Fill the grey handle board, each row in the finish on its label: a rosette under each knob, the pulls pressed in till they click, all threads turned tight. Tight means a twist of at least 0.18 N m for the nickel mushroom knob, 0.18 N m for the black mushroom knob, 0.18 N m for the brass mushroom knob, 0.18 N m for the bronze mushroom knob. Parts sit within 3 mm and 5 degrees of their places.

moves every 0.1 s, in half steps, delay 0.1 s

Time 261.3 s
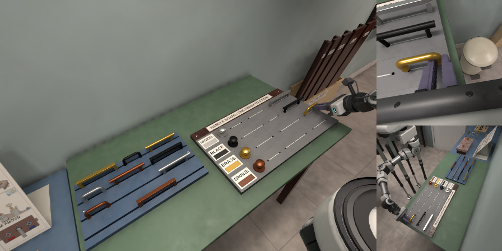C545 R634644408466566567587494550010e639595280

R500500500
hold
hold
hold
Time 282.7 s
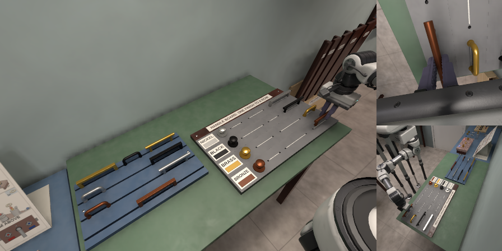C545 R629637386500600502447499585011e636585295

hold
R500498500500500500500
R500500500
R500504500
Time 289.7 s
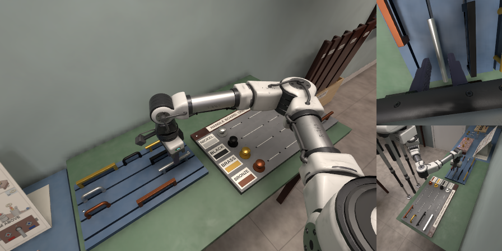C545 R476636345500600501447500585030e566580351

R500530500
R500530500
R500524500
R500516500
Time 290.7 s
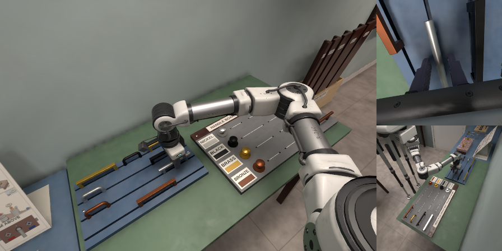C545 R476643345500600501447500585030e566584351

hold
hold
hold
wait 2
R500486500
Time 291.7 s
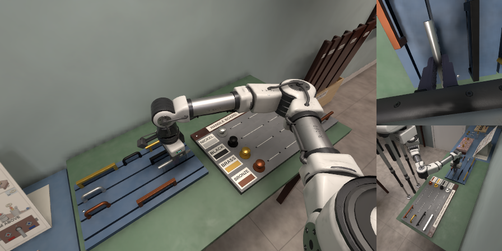C545 R476637345500600501447499585011e567581351

R563442544
R577464555e574492480
R584482560e571500477
R584494563e570504474
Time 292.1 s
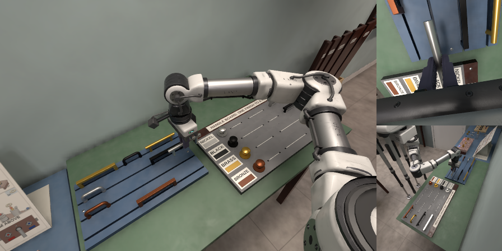C545 R489625353500600501447499585011e579576348

R586496564e567504472
R587500562e563504470
R587500562e556506471
R587500562499500497500
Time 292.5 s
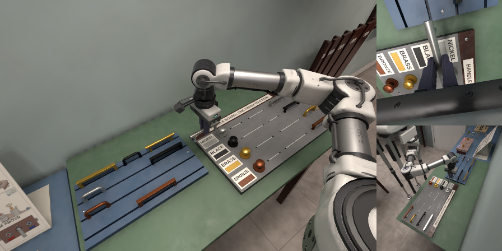C545 R508624367500600500447500585011e594577342

R587500562
R585500561
R584500563
R586500564
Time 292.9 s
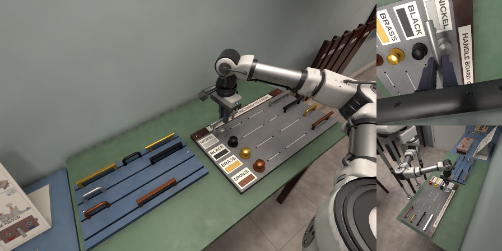C545 R527624380501600499447501585011e605578335

R587500562
R587498562
R585500561
R584508563
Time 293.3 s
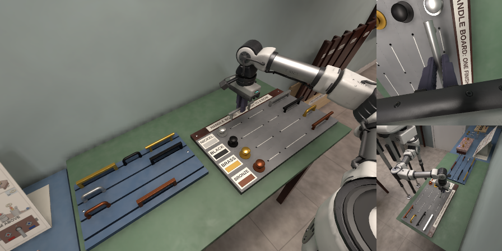C545 R547624393501600499447501585011e610578331

R581518561
R569538550
R553556537500502500500
R529554522
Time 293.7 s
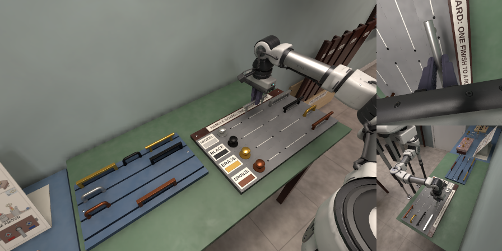C545 R564629405501600499447501585011e612579330

R509540509
R500522500
hold
hold
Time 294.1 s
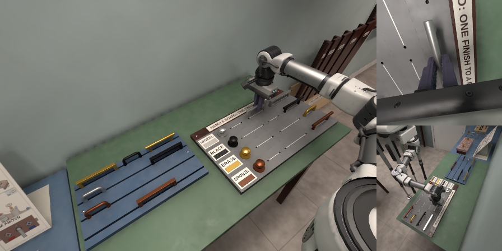C545 R568638408502600499448502585011e612583330

hold
R500500500
R501504503500498500500
R503508504
R502510501
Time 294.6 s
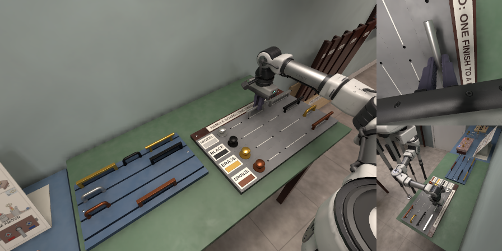C545 R568638408502600499447502585011e612584330

R500510500
R500510500
R500510500
R500512500
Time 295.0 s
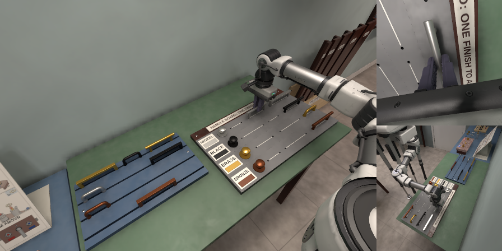C545 R569641408502600499447502585011e612585330

R500510500
R500510500
R500510500
R500516500
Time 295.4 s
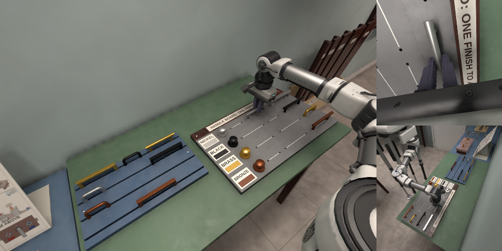C545 R569642408501600499447501585011e612586330

R500520500
R500524500
R498524499
R499502502
R500502500
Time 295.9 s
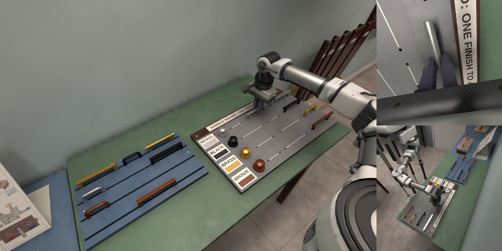C545 R569643408502600500447501585011e612586330

hold
hold
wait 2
R498500499
R498498499500500500516
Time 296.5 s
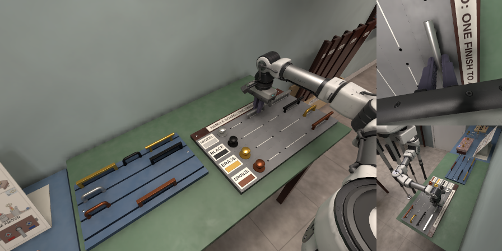C545 R569643408502600499447502585011e612586330

hold
hold
hold
hold
hold
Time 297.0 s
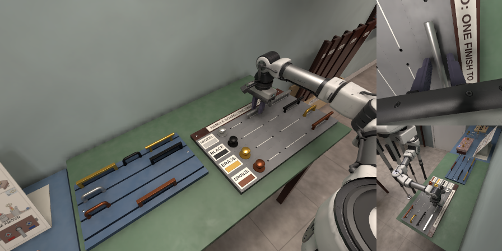C545 R568642408502600499447502585027e612586330

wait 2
R500482500
R493462496500500500503
R465454484
R434458472
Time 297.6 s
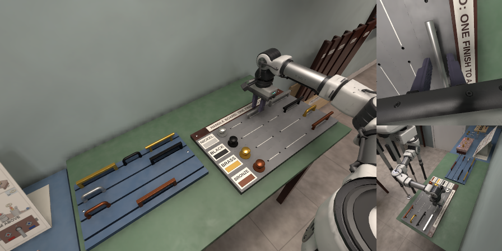C545 R568638408502600499447501585027e612583330

R410472464
R400488458500500500500
R399498456
R398500457
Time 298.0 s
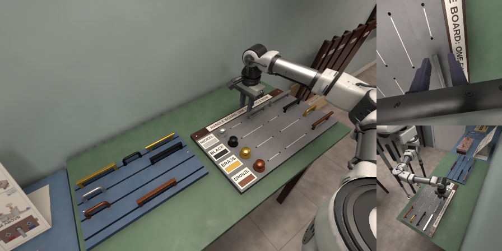C545 R550632401502600500447501585030e608580333

R398500457
R396500456
R396500456e450510530
R396500456
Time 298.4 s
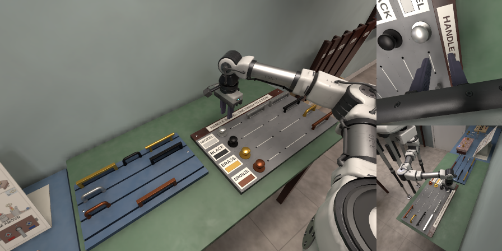C545 R527632392502600500447501585030e599579339

R398502457
R398502457
R396500456
R396500456
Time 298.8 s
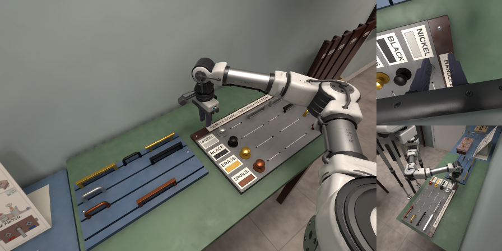C545 R505632383502600500447501585030e586580346

R398500457502500501500
R398500457
R398498457e416502514
R396498456e409506510
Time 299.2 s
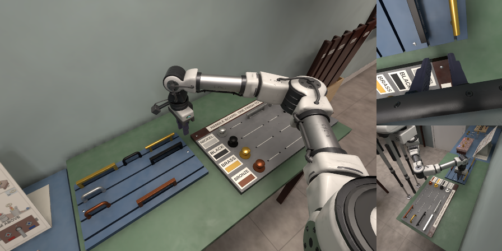C545 R482632374502600501447500585030e569579351

R396500456
R396500456
R398500457
R398502457
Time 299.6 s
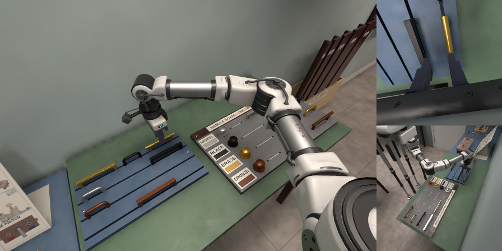C545 R459632365501600501447500585030e548579352

R402504459
R411506462
R437512474501500503500
R465516486
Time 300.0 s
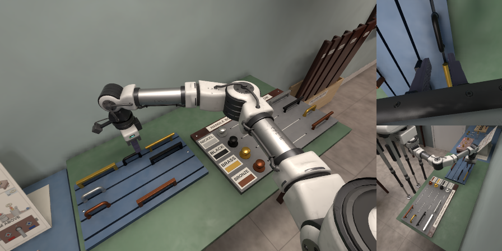C545 R438633356501600501447500585030e527579349

R487512495
hold
hold
hold
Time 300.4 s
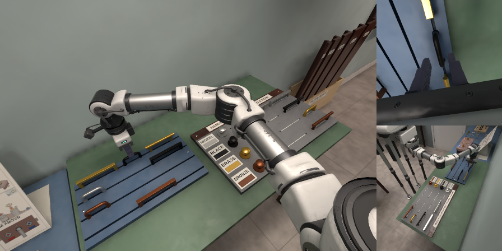C545 R433635355500600501447499585030e523580348

R500500500
R500502500
R498510499
R496520500
R494528499
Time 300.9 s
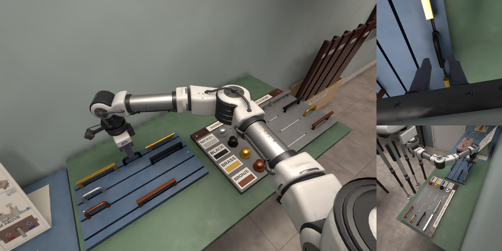C545 R433637354500600501447499585030e523580348

R496532498
R499526497
R500518500
hold
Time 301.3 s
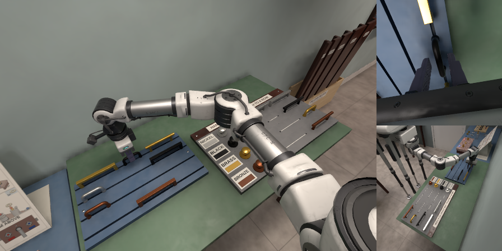C545 R432642354500600501447499585030e523583348

R500502500
R500500500500500500470
hold
hold
hold
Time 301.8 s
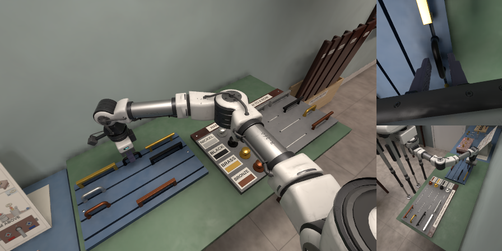C545 R432643354500600501447499585028e523584348

hold
hold
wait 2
R500486500
R502470501
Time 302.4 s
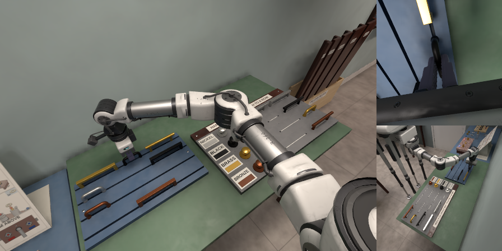C545 R432643354500600501447499585010e523584348

R510448503
R522432505
R547430514
R574442523e568478518
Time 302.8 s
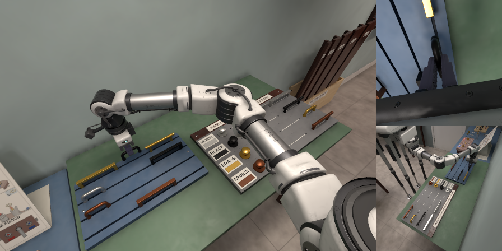C545 R434633355500600502447499585010e525579348

R591464530e583492519
R599482532
R603494532
R603498532
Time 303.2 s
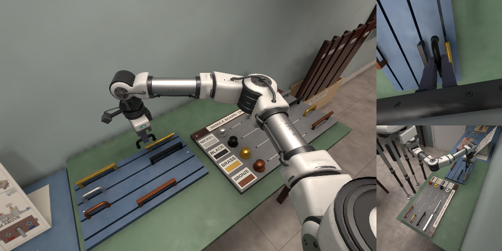C545 R453624360500600501447499585010e543576352

R601500531
R601502531
R603500532
R603500532
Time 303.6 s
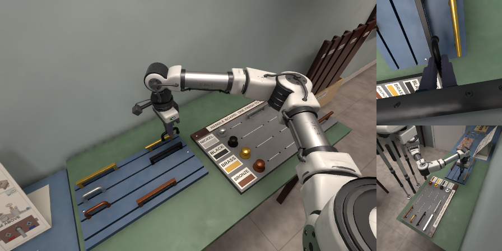C545 R475624367500600501447499585010e564576352

R603500532
R601500531
R600500533
R600500533e576510468
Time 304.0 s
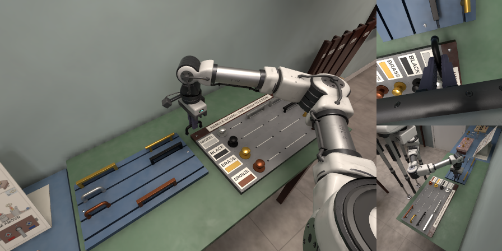C545 R498624373500600501447499585010e584577347

R603500532e576512463
R603500532
R601500531
R601500531
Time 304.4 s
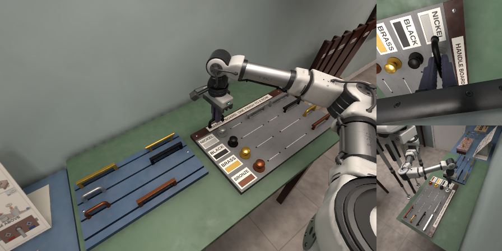C545 R520624380500600501447500585010e600579338

R600500533
R600500533
R601500531
R603500532
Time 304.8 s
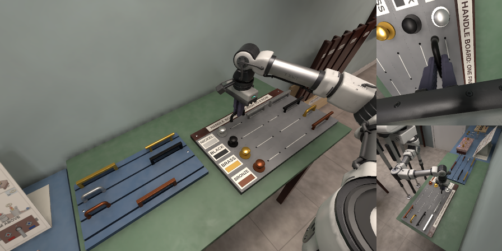C545 R543624386500600500447500585010e612579330

R603500532
R601502531
R599508532
R597518531e521516477
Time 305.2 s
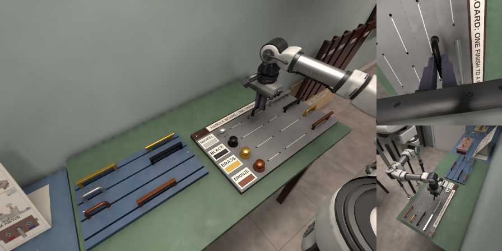C545 R565625393500600500447500585010e620579322

R581540527
R562556519
R533554511
R512540504
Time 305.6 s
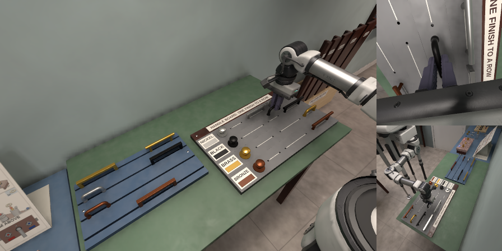C545 R583632398501600500447501585010e623584318

R500522500
hold
hold
hold
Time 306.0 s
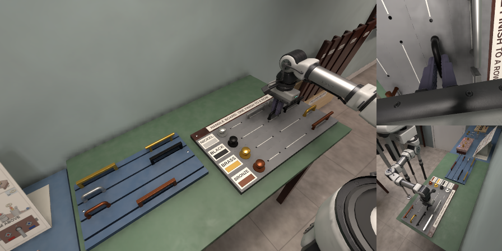C545 R585638398501600500447500585010e623587317

R502502501
R504504502501502503500
R504508502
R502510501502500501500
R500510500
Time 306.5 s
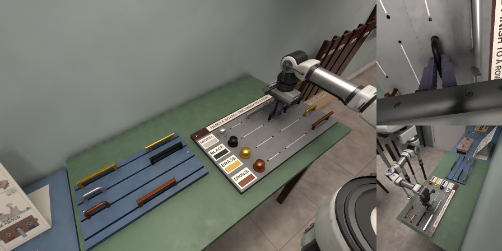C545 R585639399500600501448499585010e624587317

R500510500
R500510500
R500512500
R500512500
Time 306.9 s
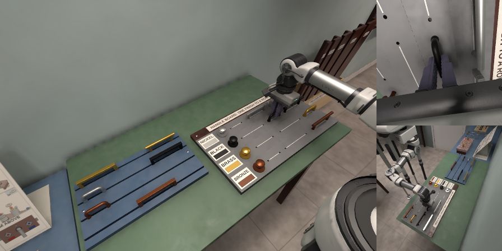C545 R585642399500600501448499585010e624589316

R500510500
R500512500
R500518500
R500522500
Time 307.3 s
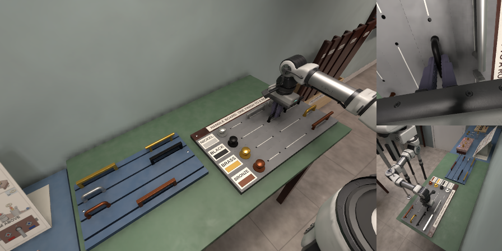C545 R585643399500600502448499585010e624589316

R500526500
R501502503500500500500
R499502502
hold
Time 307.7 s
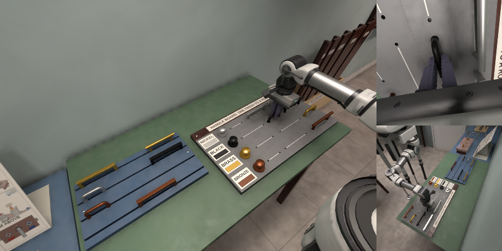C545 R585643399500600502448499585010e624589316

hold
hold
hold
R500500500
R500498500500500500517
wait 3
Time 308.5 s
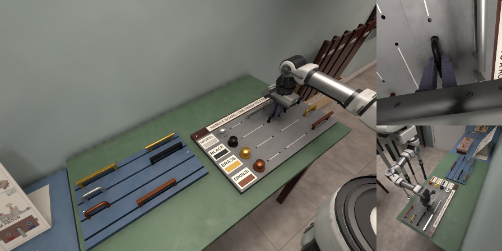C545 R585643399500600501448499585010e624589316

R500498500
hold
hold
hold
R500482500
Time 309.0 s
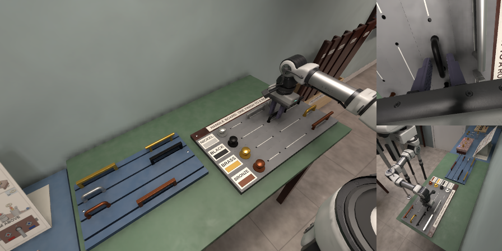C545 R585642399500600502448499585027e624589316

R493464496500500500503
R465454486
R433458476
R410472468498500499500
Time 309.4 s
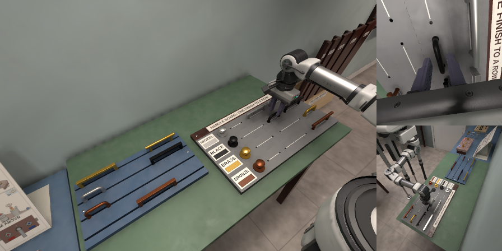C545 R582636397500600502448498585030e624586316

R402488464
R398498462
R396500461e473510529
R395500463
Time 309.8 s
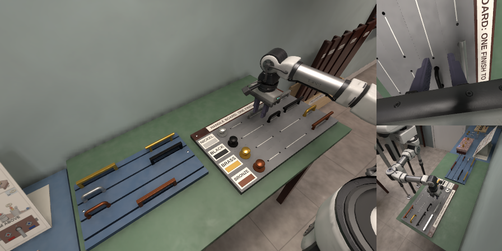C545 R561632390500600501448499585030e620583321

R395500463
R396500461
R398500462
R397500464
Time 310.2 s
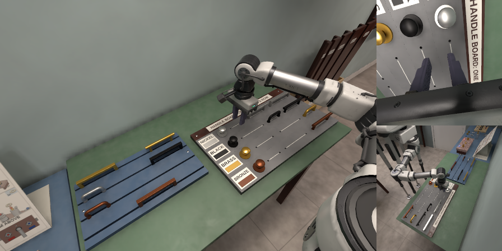C545 R538632383500600501448499585030e612584330

R397500464
R396500461e435504542
R396500461
R395500463
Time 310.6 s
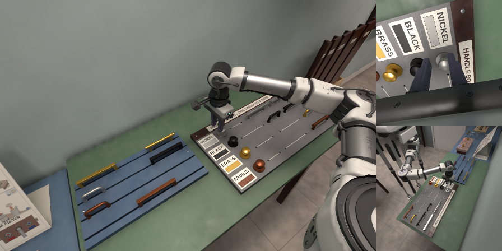C545 R515632375500600501448499585030e598584339

R397500464
R398500462
R397500464
R395500463e404504524
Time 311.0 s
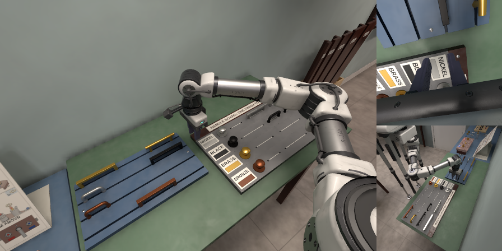C545 R493632367500600501448499585030e581582348

R395498463
R396500461
R398500462500500500500
R395500463
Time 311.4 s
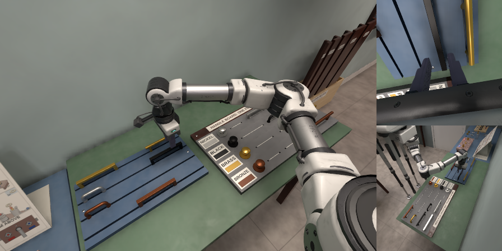C545 R470632359500600502448499585030e560582352

R395500463
R397500464
R397500464
R396500461
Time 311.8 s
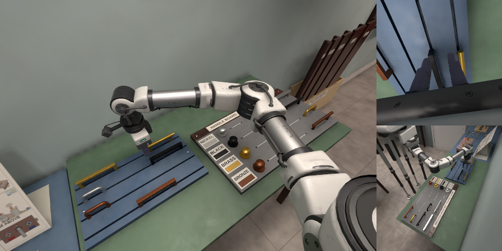C545 R447632351500600502448499585030e537580351

R396500461e398500466
R395500463500498500500e400504458
R397500464
R402502464500500500500
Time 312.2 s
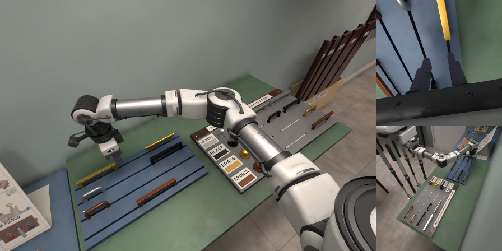C545 R424632343501600501447499585030e514580344

R411508467
R437514478
R464518490
R486512497
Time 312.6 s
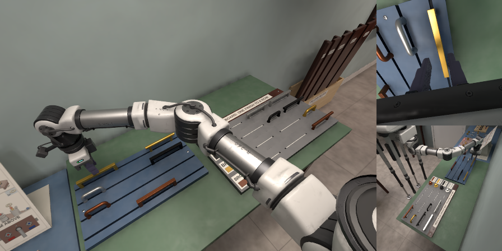C545 R405633337501600501447499585030e495580333

hold
hold
hold
hold
R499512502
